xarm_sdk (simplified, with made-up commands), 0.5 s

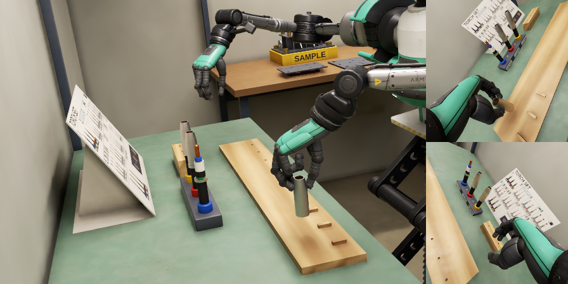R 529 -287 182, -1 0 -100, 86 52 -1, 34, tips 15 22 124, 24 72 126, 6 71 125, -10 41 66, -22 39 59. L 483 259 116, 0 0 -100, -86 51 0, 17, tips 16 -30 124, 23 -62 125, 6 -63 125, -10 -40 58, -21 -40 53. Base. Camera 774 1106 519, -15 -93 -32, -97 20 -12
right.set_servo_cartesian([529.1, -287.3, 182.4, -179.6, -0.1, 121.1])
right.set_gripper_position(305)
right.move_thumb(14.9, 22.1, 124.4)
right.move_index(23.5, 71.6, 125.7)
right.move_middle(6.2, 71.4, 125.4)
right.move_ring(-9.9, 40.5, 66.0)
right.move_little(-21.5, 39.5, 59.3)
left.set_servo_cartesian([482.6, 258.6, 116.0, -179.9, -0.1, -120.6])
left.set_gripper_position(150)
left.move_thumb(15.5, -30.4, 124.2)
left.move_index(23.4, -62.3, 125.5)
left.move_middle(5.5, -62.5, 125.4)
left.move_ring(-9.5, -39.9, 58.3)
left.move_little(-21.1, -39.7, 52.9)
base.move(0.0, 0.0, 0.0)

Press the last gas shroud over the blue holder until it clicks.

right.set_servo_cartesian([529.2, -287.5, 182.2, -179.6, -0.1, 121.1])
right.move_thumb(15.2, 21.7, 124.4)
right.move_middle(6.2, 70.9, 125.4)
right.move_ring(-9.9, 40.7, 65.3)
right.move_little(-21.3, 39.4, 58.7)
left.set_servo_cartesian([537.5, 204.2, 200.5, -180.0, -0.1, -127.6])
left.set_gripper_position(17)
left.move_thumb(17.3, -48.5, 119.0)
left.move_index(21.9, -52.7, 122.5)
left.move_middle(5.4, -53.4, 122.0)
left.move_ring(-10.5, -41.6, 56.0)
left.move_little(-21.1, -40.7, 51.1)
base.move(-0.1, -0.1, 0.0)
